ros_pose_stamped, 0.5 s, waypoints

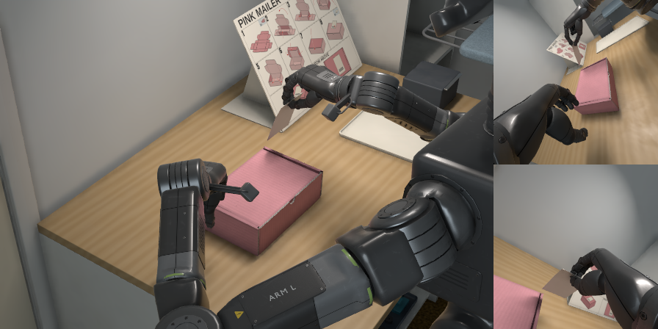R 525 -132 208, 56 -3 -83, 82 -4 56, 0, tips 15 47 122, 23 57 124, 6 59 124, -11 43 56, -22 42 51. L 457 181 155, 13 -19 -97, -50 84 -23, 49, tips 15 -14 125, 21 -78 125, 4 -77 125, -12 -80 122, -27 -79 109. Base. Camera -302 944 1044, 54 -60 -59, -75 -67 0
right_pose: {position: {x: 0.5250, y: -0.1321, z: 0.2084}, orientation: {x: 0.691, y: 0.659, z: 0.203, w: 0.214}}
right_gripper: {position: 0.0000}
right_thumb: {thumb_x: 0.0153, thumb_y: 0.0473, thumb_z: 0.1225}
right_index: {index_x: 0.0227, index_y: 0.0573, index_z: 0.1243}
right_middle: {middle_x: 0.0058, middle_y: 0.0594, middle_z: 0.1238}
right_ring: {ring_x: -0.0105, ring_y: 0.0430, ring_z: 0.0563}
right_little: {little_x: -0.0222, little_y: 0.0422, little_z: 0.0513}
left_pose: {position: {x: 0.4569, y: 0.1806, z: 0.1553}, orientation: {x: -0.264, y: 0.958, z: -0.108, w: 0.037}}
left_gripper: {position: 0.0489}
left_thumb: {thumb_x: 0.0147, thumb_y: -0.0135, thumb_z: 0.1246}
left_index: {index_x: 0.0207, index_y: -0.0775, index_z: 0.1253}
left_middle: {middle_x: 0.0045, middle_y: -0.0774, middle_z: 0.1251}
left_ring: {ring_x: -0.0122, ring_y: -0.0796, ring_z: 0.1221}
left_little: {little_x: -0.0271, little_y: -0.0785, little_z: 0.1089}
base: {forward: 0.0000, left: 0.0000, turn_left: 0.000}

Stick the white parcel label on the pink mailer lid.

right_pose: {position: {x: 0.5066, y: -0.0324, z: 0.1901}, orientation: {x: 0.630, y: 0.690, z: 0.263, w: 0.239}}
right_thumb: {thumb_x: 0.0166, thumb_y: 0.0573, thumb_z: 0.1184}
right_index: {index_x: 0.0219, index_y: 0.0499, index_z: 0.1215}
right_middle: {middle_x: 0.0056, middle_y: 0.0547, middle_z: 0.1218}
right_ring: {ring_x: -0.0107, ring_y: 0.0431, ring_z: 0.0565}
right_little: {little_x: -0.0218, little_y: 0.0422, little_z: 0.0514}
left_pose: {position: {x: 0.5121, y: 0.0868, z: 0.1264}, orientation: {x: -0.135, y: 0.991, z: -0.013, w: 0.000}}
left_gripper: {position: 0.0341}
left_thumb: {thumb_x: 0.0152, thumb_y: -0.0216, thumb_z: 0.1242}
left_index: {index_x: 0.0207, index_y: -0.0728, index_z: 0.1253}
left_middle: {middle_x: 0.0040, middle_y: -0.0735, middle_z: 0.1251}
left_ring: {ring_x: -0.0122, ring_y: -0.0759, ring_z: 0.1211}
left_little: {little_x: -0.0271, little_y: -0.0784, little_z: 0.1088}
base: {forward: 0.0000, left: -0.0001, turn_left: 0.000}
